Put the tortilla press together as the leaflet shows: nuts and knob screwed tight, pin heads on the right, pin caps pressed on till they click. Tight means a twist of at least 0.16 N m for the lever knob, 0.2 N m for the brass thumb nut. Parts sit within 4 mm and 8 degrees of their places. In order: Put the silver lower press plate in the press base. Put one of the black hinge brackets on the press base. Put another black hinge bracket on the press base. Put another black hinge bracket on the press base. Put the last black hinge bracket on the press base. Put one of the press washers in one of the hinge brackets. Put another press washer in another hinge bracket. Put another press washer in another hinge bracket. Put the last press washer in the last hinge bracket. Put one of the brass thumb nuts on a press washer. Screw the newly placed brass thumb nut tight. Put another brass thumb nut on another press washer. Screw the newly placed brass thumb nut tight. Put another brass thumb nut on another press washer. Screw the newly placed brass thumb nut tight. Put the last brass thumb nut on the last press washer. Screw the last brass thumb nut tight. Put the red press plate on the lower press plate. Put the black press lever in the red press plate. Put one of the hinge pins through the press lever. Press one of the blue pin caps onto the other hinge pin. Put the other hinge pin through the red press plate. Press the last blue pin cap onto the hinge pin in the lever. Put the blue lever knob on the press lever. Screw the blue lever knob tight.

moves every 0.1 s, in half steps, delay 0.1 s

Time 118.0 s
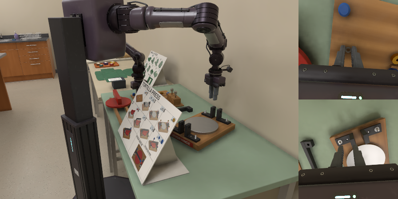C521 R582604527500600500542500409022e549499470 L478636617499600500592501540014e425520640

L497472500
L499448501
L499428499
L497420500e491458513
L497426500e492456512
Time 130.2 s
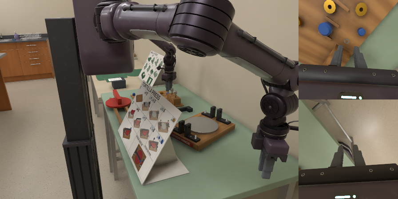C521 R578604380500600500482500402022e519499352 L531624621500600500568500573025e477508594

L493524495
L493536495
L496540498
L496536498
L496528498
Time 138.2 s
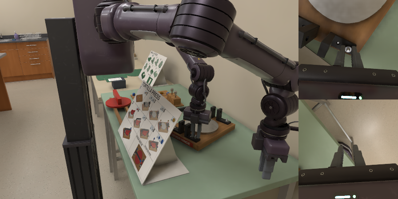C521 R579604379500600500482500402022e519499352 L548626467500600500588500453014e527519528

L498506502
L498502502
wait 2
L498500502500500500510
L498500502500500500508
hold
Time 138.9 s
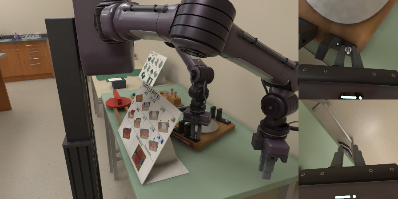C521 R579604379500600500482500402022e519499352 L548627467500600500588500453014e527520527

hold
hold
hold
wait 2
L498480502
L498460502500500500515e508472503
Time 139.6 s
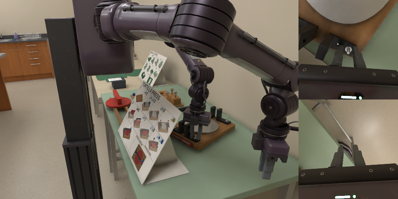C521 R579604379500600500482500402022e519499352 L548626467500600500588500453022e527520528

L498436504500498500500
L495422509500494500500
L494430537500486500500
L493452572500478500500
L498474600500466500500
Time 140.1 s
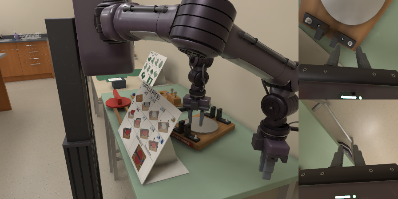C521 R579604379500600500482500402022e519499352 L547609474500600500593500462037e528510539

L500490619500456500500
L501498623500450502500e462496598
L503500623500444502500e457494590
L504500621500444500500e449494587
L503500623500444500500e444498580
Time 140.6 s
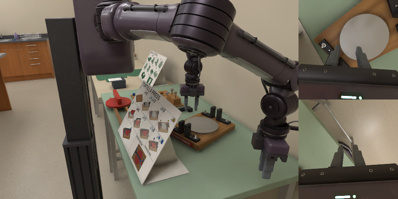C521 R579604379500600500482500402022e519499352 L548608507500600500599500510037e516508567

L501500623500444500500e441494574
L499500623500444500500
L497498623500444500500
L495498624502442500500
L489500624502444500500
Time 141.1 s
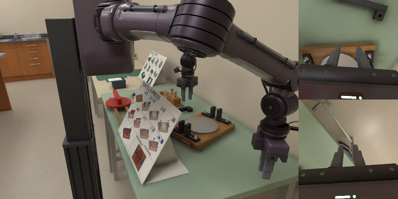C521 R579604379500600500482500402022e519500352 L547608541500600500580500561037e497507585

L484500621500444500500e437494539
L480498620500444500500e440490533
L475498622500444500500e442492527
L472500619500444500500e443494523
L468500617500444500500e449494518
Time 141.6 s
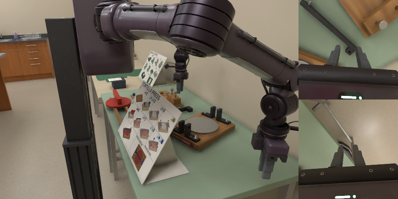C521 R578604380500600500482500402022e519500352 L541608575500600499537501593037e478505594

L464498617502444500500
L460498616502444500500
L456500616500444500500
L456498614500444500500
L456498614502444500500
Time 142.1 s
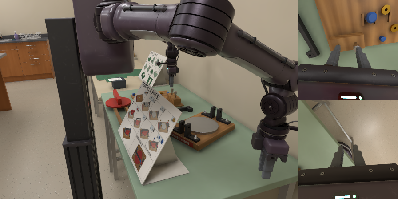C521 R578604380500600500482500402022e519499352 L530608607500600499483500599037e465504597

L458500614502444500500
L460506612500450500500
L463516606500458498500
L474540585502470498500
L485560561502480500500
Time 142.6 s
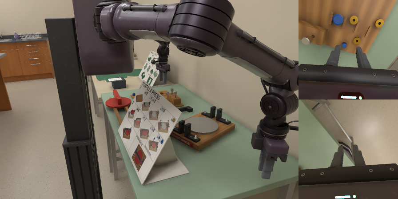C521 R578604380500600500482500402022e519499352 L520611634500600499445501584037e464506597

L492558531502490500500e552532484
L497544510e536524488
L498522500
L497506496500500500500
hold
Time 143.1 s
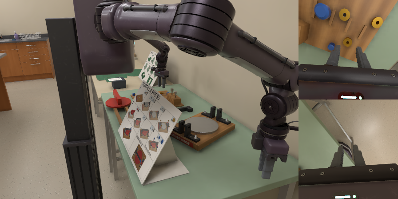C521 R579604380500600500482500402022e519499352 L519623640500600500440500580037e474513594

L498498498
hold
L498500498
L498512498
L498526496
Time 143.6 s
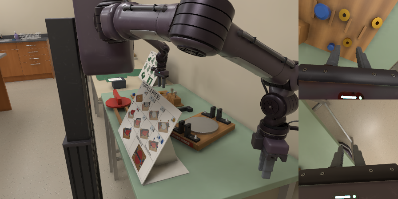C521 R579604380500600500482500402022e519499352 L519624640500600500439500580037e475514594

L500540496
L498546498
L498540498
L498526498
L498512498
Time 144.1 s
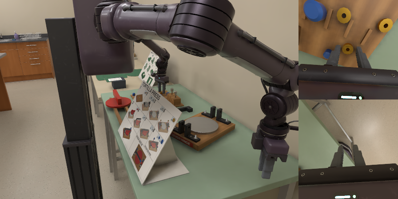C521 R579604380500600500482500402022e519499352 L519635640500600499439500580037e481522590

hold
hold
L496498498500500500463
hold
L498498498
hold
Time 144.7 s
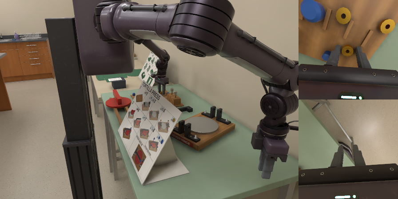C521 R578604380500600500482500402022e519499352 L519636640500600499439500580033e481523589

hold
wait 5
L499496494
hold
hold
hold
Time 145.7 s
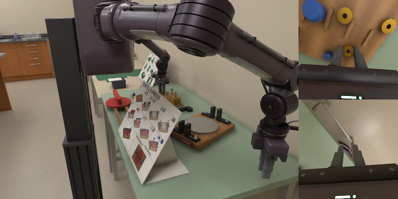C521 R578604380500600500482500402022e519499352 L519636640500600499440500580026e481522589

L496478498
L496458498
L496444498
L497440490
L500452466500502500500
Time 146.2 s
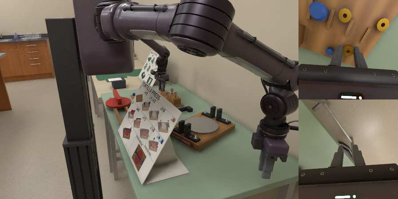C521 R579604380500600500482500402022e519499352 L519628640500600500440500580026e476516593

L499472437500506500500
L501486405500512500500
L504492386500518500500e465476508
L505494376500524500500e481484506
L503496373498526500500e488492503
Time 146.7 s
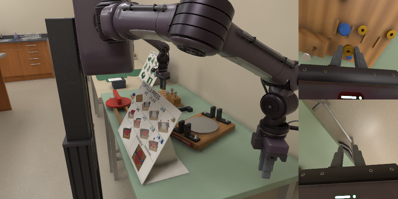C521 R578604380500600500482500402022e519499352 L520621617500600501449499586026e463507597

L503496373498526500500e500500500
L503496377500526500500e508502499
L503496375500526500500e521508496
L503496375498526500500e529508495
L503496375498528500500
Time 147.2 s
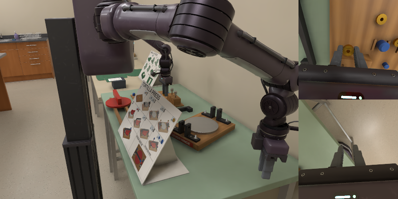C521 R578604380500600500482500402022e519499352 L522620583500600501472499596026e464507597

L505496378500528500500
L503496375500526500500
L503496377498526500500
L503496377498526500500e578520469
L503496377500526500500
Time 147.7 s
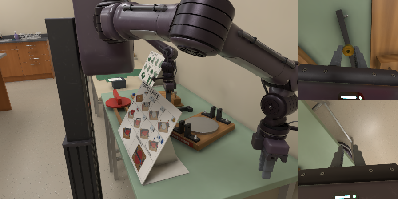C521 R579604380500600500482500402022e519499352 L525620549500600500497500600026e480513592

L503494377500526500500
L503496375500526500500
L503496377500526500500
L502496379500524500500e586526418
L502496383500520500500e579522413
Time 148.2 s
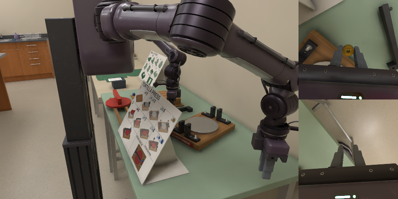C521 R579604379500600500482500402022e519499352 L527619515500600500522500598026e504521575

L503496394500514500500e565522413
L500496419498508500500e542516435
L498496449e526508455
L499498478
hold
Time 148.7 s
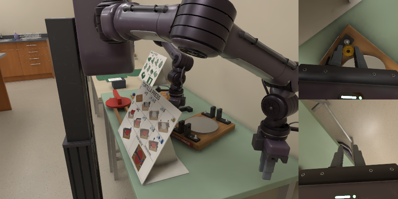C521 R579604379500600500482500402022e519499352 L528618493500600500531500595026e515524561

hold
hold
hold
hold
L498500504
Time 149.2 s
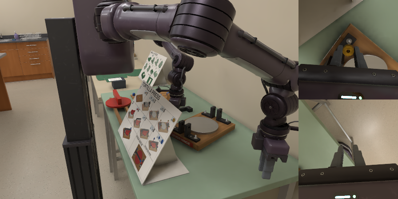C521 R579604379500600500482500402022e519499352 L528618492500600500531500595026e515524560

hold
hold
hold
hold
L498502502
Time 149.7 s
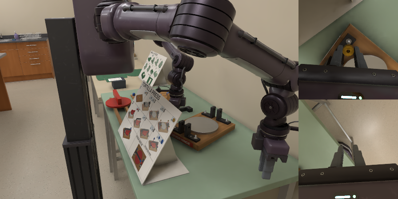C521 R579604379500600500482500402022e519499352 L528618492500600500531500595026e515524561

L496506503
L494508503
L492508503
L492508503
L494508503
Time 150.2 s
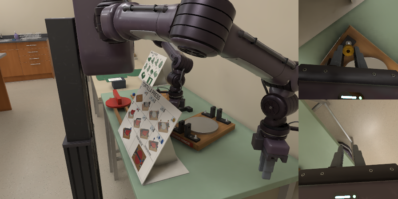C521 R579604379500600500482500402022e519499352 L527621493500600500531500595026e514525561

L496508502
L496510502
L498510502
L498508502
L498508502
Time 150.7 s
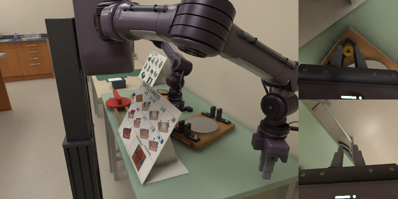C521 R579604379500600500482500402022e519499352 L526623493500600500531500595026e514527561

L498510502
L498510502
L498510502
L496506500
L498498502
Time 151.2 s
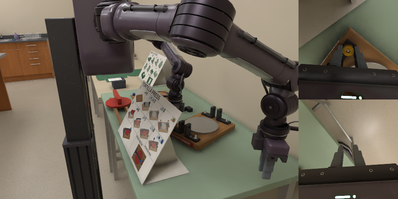C521 R579604379500600500482500402022e519499352 L527625493500600500531500595026e514528560

hold
hold
hold
hold
hold
L496498500500546500500
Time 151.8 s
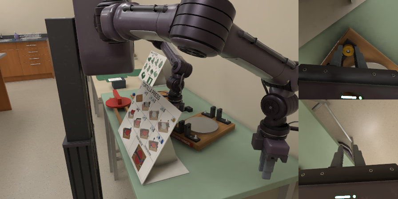C521 R579604379500600500482500402022e519499352 L527625493500600500531500595026e514528560

L496498500500594500500
L496498500500610500500e522468486
L496498500500610500500
L496498500500610500500
L496498500500610500500e518470484
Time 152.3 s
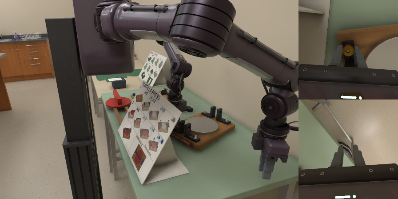C521 R579604379500600500482500402022e519499352 L526625493500600500596500528026e518521558

L496498500500610500500
L496498500500610500500e518468482
L496498502500612500500
L496498502500612500500e519462474
L496498502500610500500
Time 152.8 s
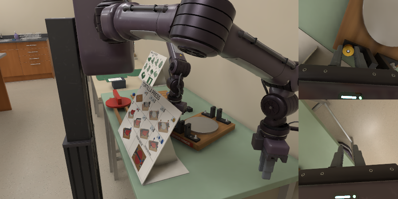C521 R579604379500600500482500402022e519499352 L526626493500600500571500430026e523512552

L496498502500610500500e508484487
L496498502500610500500e500500500
L498498502500610500500e500500500
L498498502500610500500e500500500
L498498502500612500500e502494500
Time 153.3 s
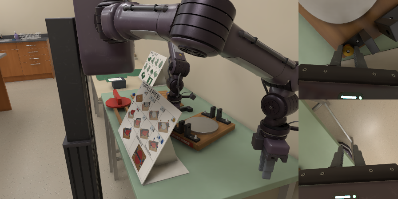C521 R579604379500600500482500402022e519499352 L526626493500600500485500401026e524509551

L498498502500610500500e502494498
L498498502500610500500e500500502
L498498500500612500500e500502502
L498498500500612500500e500502500
L498498500500610500500e500502498
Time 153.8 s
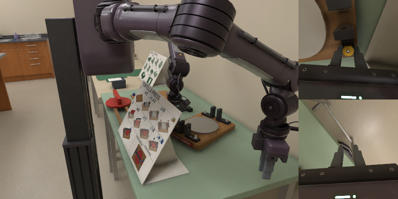C521 R579604379500600500482500402022e519499352 L526626493500600500406500465026e524509551

L498496500500610500500e500500496
L498496500500610500500e500500496
L498496500500604500500
L498496500500564500500
L498496500500522500500
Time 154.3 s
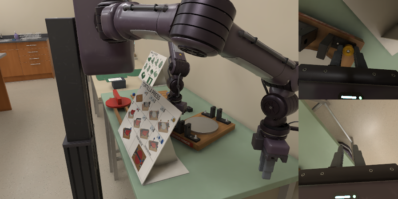C521 R579604379500600500482500402022e519499352 L526626493500600500420500560026e525507549

hold
hold
L498498502
hold
L498498502500500500500
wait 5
L498498502500500500510
L498498502500500500509
hold
hold
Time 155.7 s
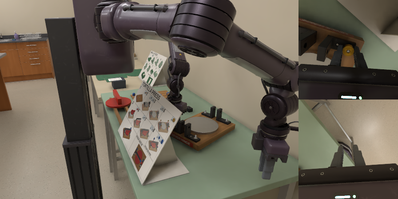C521 R579604379500600500482500402022e519499352 L526626493500600500421500562027e525507549

hold
L498500502
hold
L498500502500470500500
L496498500500424500500
L496498500500396500500
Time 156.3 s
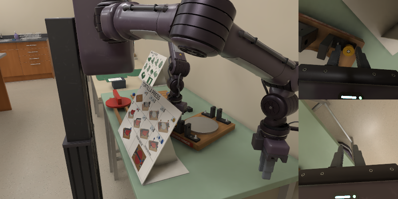C521 R579604379500600500482500402022e519499352 L527626493500600500412500547035e525508550

L498500502500390500500
L498502502500388500500
L498502502500390500500
L498500502500390500500
L498500502500388500500
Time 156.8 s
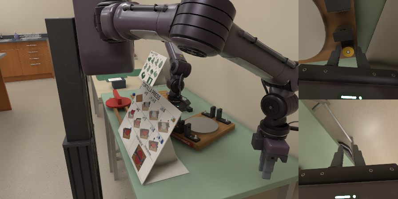C521 R579604379500600500482500402022e519499352 L526626493499600500421499438035e519520557

L498500502500388498500e485528508
L498498502500390498500
L498498502500390500500
L498500502500388500500
L496500502500388500500
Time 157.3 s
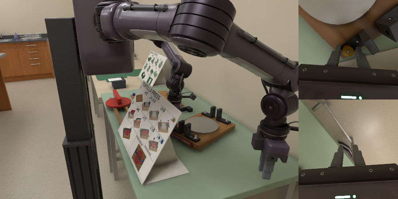C521 R579604379500600500482500402022e519499352 L526626493500600500505500400035e515526560

L496500502500388500500
L498498500500388500500e488522501
L498498500500390500500
L500500502500390500500e494510497
L498500502500388500500e498504498
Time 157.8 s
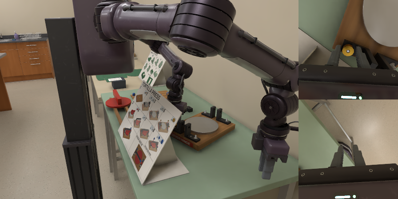C521 R579604379500600500482500402022e519499352 L526626493500600500594500466035e510534561

L498498502500388500500e502500496
L496500502500388500500e502500498
L498500502500388500500e502498496
L498498502500388500500e500502498
L498498502500388500500e502500498
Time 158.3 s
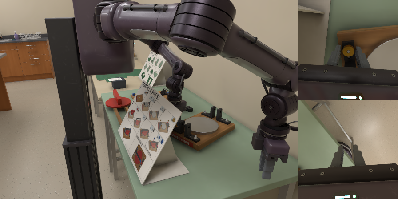C521 R579604379500600500482500402022e519499352 L526626493500600500575500566035e509534561

L498500502500390500465e502500498
L498498502500418500500
L498498502500464500500
hold
L498500500
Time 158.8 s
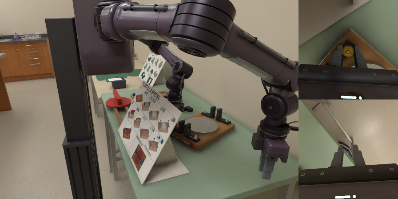C521 R579604379500600500482500402022e519499352 L526626493500600500527500596026e509535561

L498500500498528500500
L498500500498572500500
L498500500500600500500e519474494
L498500500500608500500
L498500500500606500500
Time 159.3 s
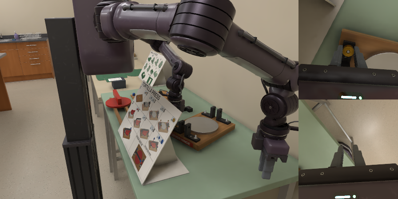C521 R579604379500600500482500402022e519499352 L526626493500600500580500559025e512530560

L498500500500606500500
L498500500500608500500e521470490
L498500500500608500500
L498498500500606500500
L498498500498606500500e518470488
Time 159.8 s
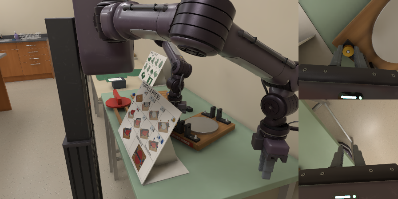C521 R579604379500600500482500402022e519499352 L526626493500600501593500463025e517523558

L498498500498608500500
L498498500500608500500
L498498500500606500500e518468480
L498498500500606500500
L498498500500608500500
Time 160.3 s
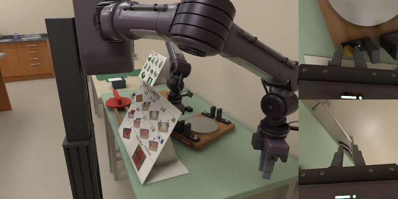C521 R579604379500600500482500402022e519499352 L526626493500600500527500404025e521516555

L498498500498608500500e517464476
L498498500498606500500e510478485
L498498500500606500500e505490495
L498498500500608500500e500502498
L498498500498608500500e498504500
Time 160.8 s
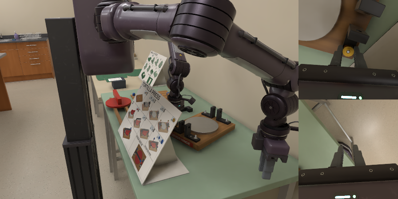C521 R579604379500600500482500402022e519499352 L526626493500600501425500434025e524510550

L498498500498606500500e500498500
L498498500500606500500e500502502
L498498500500606500500e500502500
L498498500498608500500e500498498
L498498500498608500500e500498498
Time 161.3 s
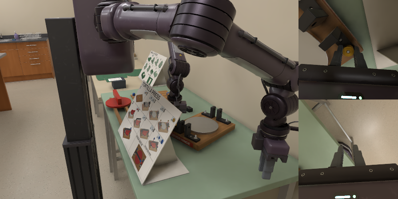C521 R579604379500600500482500402022e519499352 L526626493500600500405500530025e524509550

L498498500500606500500e505490495
L498498500500578500500
L498498500500534500500
hold
hold
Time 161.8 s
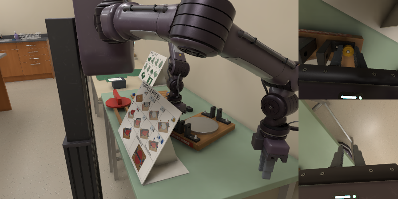C521 R579604379500600500482500402022e519499352 L526626493500600500435500576025e525507549

L498498500500500500510
hold
hold
hold
L498498504500488500500
L498498504500446500500
